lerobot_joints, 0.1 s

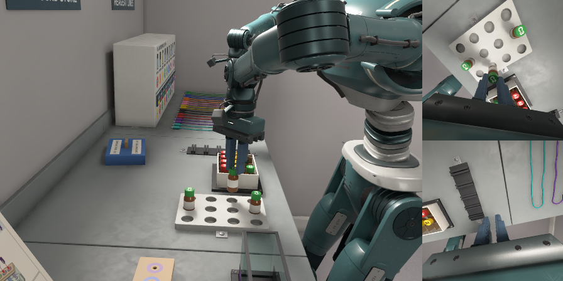R joints 107 68 -117 129 -92 78 -120, 344 -266 138, -1 0 -100, -1 -100 0, 13. L joints 96 42 -113 123 -96 72 -55, 358 148 97, 0 0 -100, 71 -71 0, 20. Torso joints 468. Base. Camera 414 942 426, 0 -95 -32, -100 -2 5
{"right_j1.pos": 106.6, "right_j2.pos": 67.6, "right_j3.pos": -116.6, "right_j4.pos": 128.7, "right_j5.pos": -91.8, "right_j6.pos": 77.8, "right_j7.pos": -119.8, "right_grip.pos": 12, "left_j1.pos": 96.5, "left_j2.pos": 42.4, "left_j3.pos": -113.3, "left_j4.pos": 122.7, "left_j5.pos": -96.2, "left_j6.pos": 71.5, "left_j7.pos": -54.7, "left_grip.pos": 18, "t1.pos": 467.6, "forward.pos": 0.0, "left.pos": 0.0, "turn_left.pos": 0.0}

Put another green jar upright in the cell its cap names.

{"right_j1.pos": 106.6, "right_j2.pos": 67.6, "right_j3.pos": -116.6, "right_j4.pos": 128.6, "right_j5.pos": -91.8, "right_j6.pos": 77.8, "right_j7.pos": -119.9, "right_grip.pos": 12, "left_j1.pos": 99.1, "left_j2.pos": 39.3, "left_j3.pos": -109.8, "left_j4.pos": 124.0, "left_j5.pos": -91.7, "left_j6.pos": 74.6, "left_j7.pos": -51.3, "left_grip.pos": 0, "t1.pos": 467.6, "forward.pos": 0.1, "left.pos": 0.0, "turn_left.pos": 0.0}
